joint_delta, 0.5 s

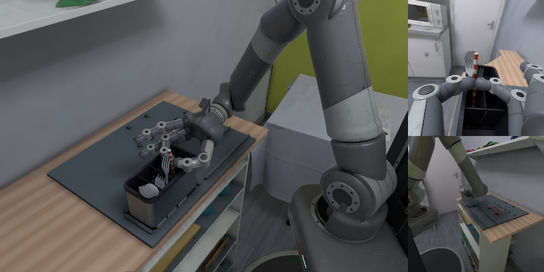R joints 50 22 -5 130 37 107 -102, 461 -110 156, 59 77 -22, 80 -59 8, 0, tips 0 -14 158, 30 94 176, 0 8 161, -30 94 176. Torso joints 566. Base. Camera 404 475 681, -3 -80 -60, -100 2 2

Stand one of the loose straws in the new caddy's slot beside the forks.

R496437458465448453595517t500490500i500514493m500512500r500514493
